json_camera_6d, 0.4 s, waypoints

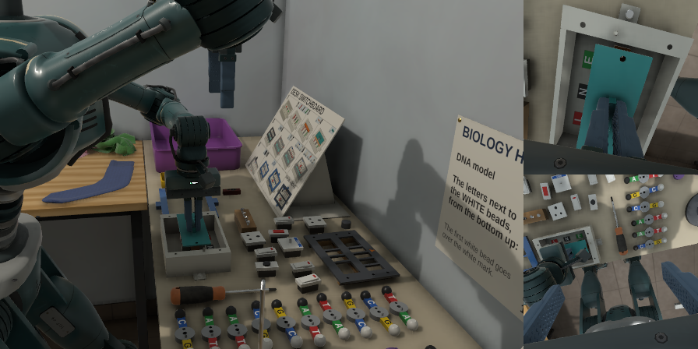R -69 -138 850, -4 93 35, 24 35 -90, 110. L -147 108 1090, -3 94 35, -97 6 -24, 7. Base. Camera 562, 4 -94 -35
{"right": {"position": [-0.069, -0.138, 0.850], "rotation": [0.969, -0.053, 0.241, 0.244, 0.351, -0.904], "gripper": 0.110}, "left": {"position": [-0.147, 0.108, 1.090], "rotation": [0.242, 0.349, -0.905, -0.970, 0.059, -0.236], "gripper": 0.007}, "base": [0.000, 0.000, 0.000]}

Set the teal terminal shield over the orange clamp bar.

{"right": {"position": [-0.069, -0.138, 0.850], "rotation": [0.969, -0.053, 0.241, 0.244, 0.351, -0.904], "gripper": 0.110}, "left": {"position": [-0.147, 0.121, 1.094], "rotation": [0.242, 0.349, -0.905, -0.970, 0.059, -0.236], "gripper": 0.000}, "base": [0.000, 0.000, 0.000]}
